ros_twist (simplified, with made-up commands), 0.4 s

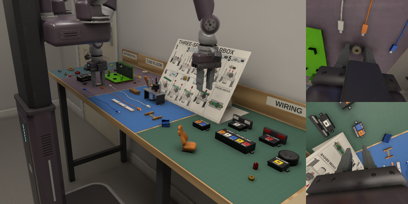R 348 -480 152, -1 0 -100, -97 26 1, 29. L 230 187 14, 1 0 -100, -100 0 -1, 39. Base. Camera -378 -1159 464, 55 76 -36, 81 -58 1

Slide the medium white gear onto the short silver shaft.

right_twist: {linear: {x: 0.000, y: 0.000, z: 0.000}, angular: {x: 0.00, y: 0.00, z: 0.00}}
right_gripper: {position: 0.029}
left_twist: {linear: {x: 0.000, y: 0.000, z: 0.000}, angular: {x: 0.00, y: 0.01, z: 0.00}}
left_gripper: {position: 0.018}
cmd_vel: {linear: {x: 0.000, y: 0.000}, angular: {z: 0.000}}
